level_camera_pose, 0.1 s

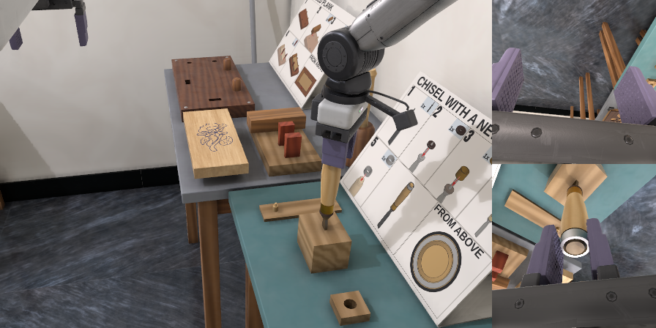R 153 398 674, 0 100 0, -48 0 -88, 27. L -321 236 771, 0 100 0, 98 0 19, 94. Camera 623, 0 53 85, 100 0 0
R538600418500600500452500412027 L420559443500600500598500519094

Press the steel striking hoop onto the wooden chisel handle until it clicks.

R538601418500600500452500412000
